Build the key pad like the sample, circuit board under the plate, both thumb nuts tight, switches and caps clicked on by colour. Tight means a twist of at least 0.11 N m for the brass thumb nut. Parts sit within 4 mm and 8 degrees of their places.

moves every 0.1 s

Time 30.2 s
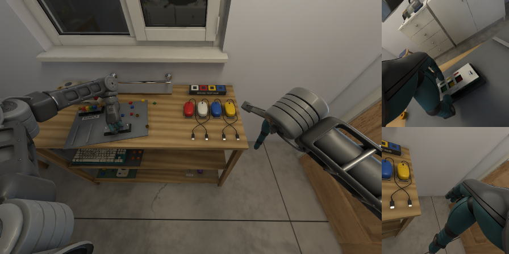C552 R560597316501600500565500576096t515488623i521606624m504606625r487607622e589561218 L403651363504600498482502598023t516480607i517428608m506456564r490458557e378574310

Lt499507502i499492500m500501502r500501502
Lt500504501m500501505r500501505
Lt500502500i499497500m500500506r500501506
Lm500500506r500501505
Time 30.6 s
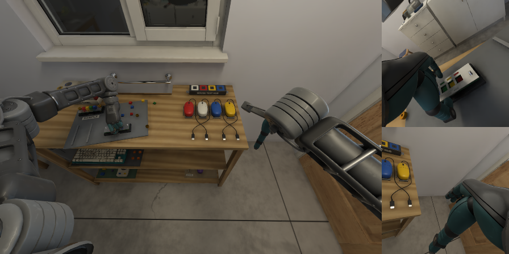C552 R560597316501600500565500576096t515488623i521606624m504606625r487607622e589561218 L403651363504600498482502598031t516485608i516421608m506456570r490459563e378574310

L500496500500499500500m500500505r500501504
L500487500500497500500
L502482503500488500500
L505484508500473500500
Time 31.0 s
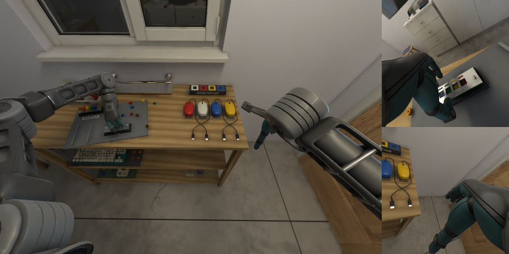C552 R560597316501600500565500576096t515488623i521606624m504606625r487607622e589561218 L404646363504600499471502596031t516485607i516421608m506456574r490460566e376574309

L508490512500461500500
L510495515500455501500
L512498516500454501500
L512499517500454500500e487505484
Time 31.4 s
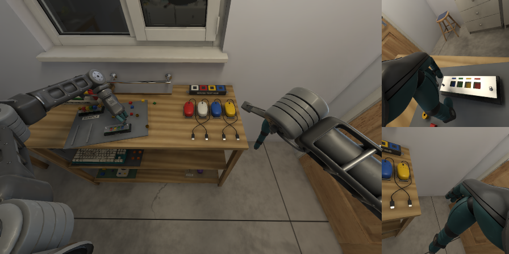C552 R560597316501600500565500576096t515488623i521606624m504606625r487607622e589561218 L408644370502600501422501562031t516485607i516421608m506456574r490460566e373574305

L512500517500454500500e485508481
L512500517500453500500
L513500517500453500500
L512500517500454500500
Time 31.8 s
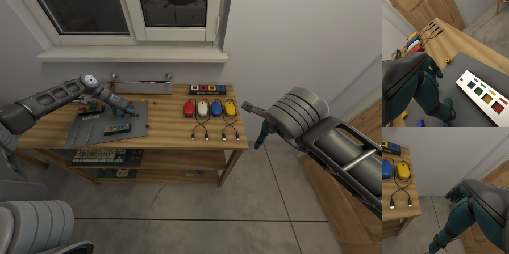C552 R560597316501600500565500576096t515488623i521606624m504606625r487607622e589561218 L412644376501600501401501510031t516485607i516421608m506456574r490460566e367576298

L512500516500454500500
L512500517500454500500
L512501516500455500500e492500487
L512502515500459500500
